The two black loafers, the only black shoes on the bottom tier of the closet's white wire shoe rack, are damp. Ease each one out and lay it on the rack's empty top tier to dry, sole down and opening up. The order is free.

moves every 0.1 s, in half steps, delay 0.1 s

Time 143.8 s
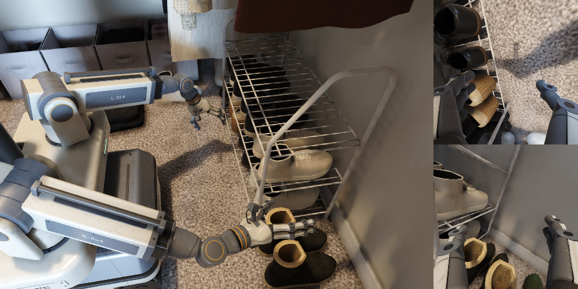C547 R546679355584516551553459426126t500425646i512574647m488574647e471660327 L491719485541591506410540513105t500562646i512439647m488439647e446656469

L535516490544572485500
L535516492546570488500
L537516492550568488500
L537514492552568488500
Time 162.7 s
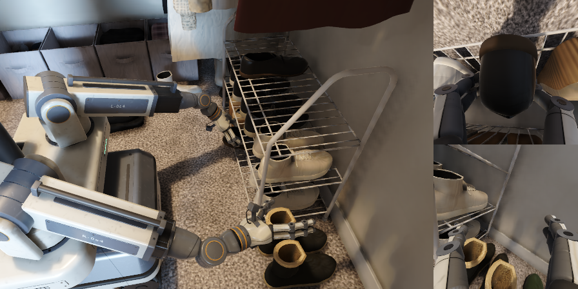C547 R546679355584516551553459426126t500425646i512574647m488574647e471660327 L519726474563578493510500599059t500536645i512459646m488460647e461671467

L426426481507542525500
L428422477509542525500
L433416472509544523500
L438412466509544521500
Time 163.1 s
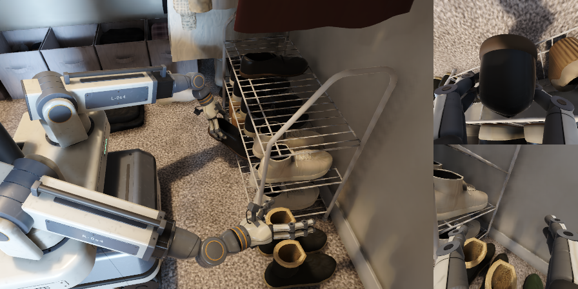C547 R546679355584516551553459426126t500425646i512574647m488574647e471660327 L504712470544588482538500593059t500536645i512459646m488460647e456654469

L445408459508544517500
L452402452508544513500
L462394447507542509500
L473388442503540504500
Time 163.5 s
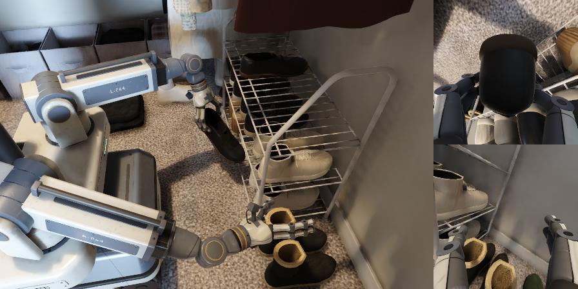C547 R546679355584516551553459426126t500425646i512574647m488574647e471660327 L491691460526594477566500575059t500536645i512459646m488460647e453633463

L485388440498534500500
L498388437493530495500
L504388436487524490500
L506388434480520485500
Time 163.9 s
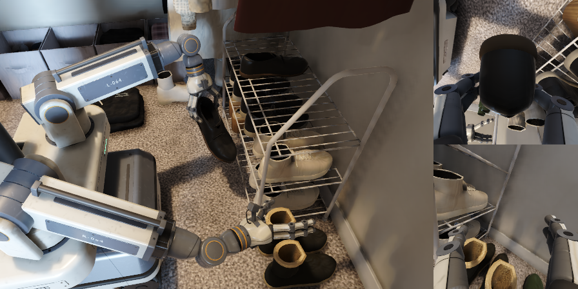C547 R546679355584516551553459426126t500425646i512574647m488574647e471660327 L489672449522593471580500561059t500536645i512459646m488460647e453620458

L506392436472516480500
L505396440466514478500
L506404452461510475500
L510414469457506475500
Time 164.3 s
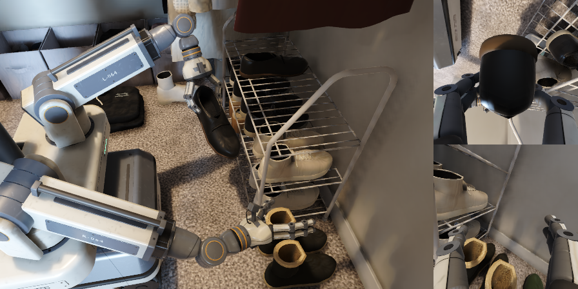C547 R546679355584516551553459426126t500425646i512574647m488574647e471660327 L491650436529582452586500551059t500536645i512459646m488460647e451608456

L526428489459492475500
L545446512468474480500
L561466528480460485500
L568484535489452491500
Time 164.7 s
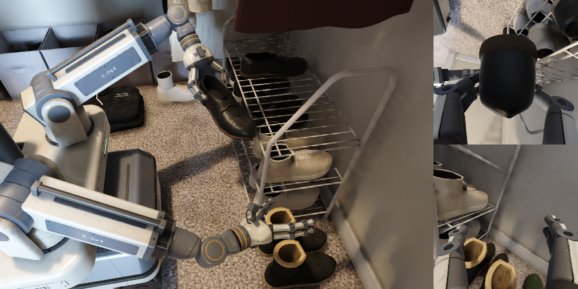C547 R546679355584516551553459426126t500425646i512574647m488574647e471660327 L500637436549562439578500563059t500536645i512459646m488460647e449606462

L570494537495448495500
L568500537498446498500
L566504536500446500500
L564508536502446500500
